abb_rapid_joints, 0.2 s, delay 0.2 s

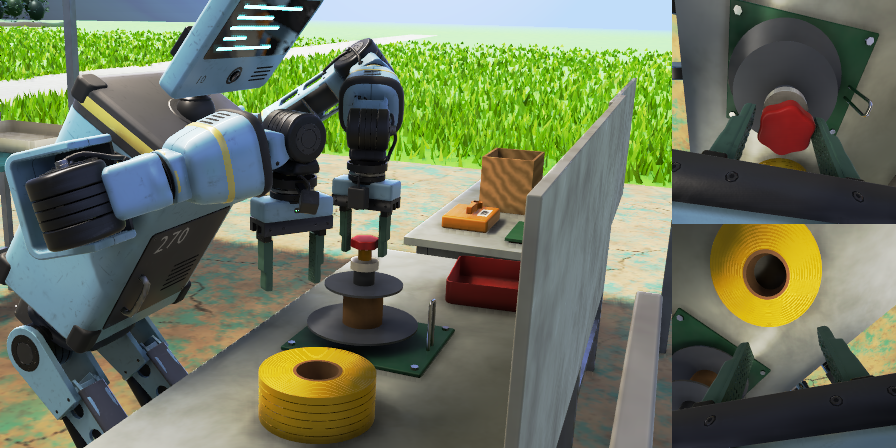R joints 137 52 -86 113 -75 101 -83, 457 -245 995, 0 0 -100, -57 -82 0, 68. L joints 159 12 -116 98 126 -71 160, 466 22 975, 0 0 -100, 100 -2 0, 58. Torso joints 343. Base. Camera 945 -1221 1361, -38 89 -25, 92 40 3
T_ROB_R: MoveAbsJ [136.6,52.4,-85.6,113.1,-74.8,101.4,-82.8], vmax, fine, tool0;
T_ROB_R: g_MoveTo 68.3;
T_ROB_L: MoveAbsJ [158.9,12.0,-116.4,97.9,125.8,-71.2,159.8], vmax, fine, tool0;
T_ROB_L: g_MoveTo 58.4;
Set_torso [342.8];
Set_base [0.0,0.0,0.0];

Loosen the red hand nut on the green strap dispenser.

T_ROB_L: MoveAbsJ [151.8,14.9,-107.9,97.9,118.3,-77.9,127.1], vmax, fine, tool0;
Set_base [-0.1,-0.2,0.0];
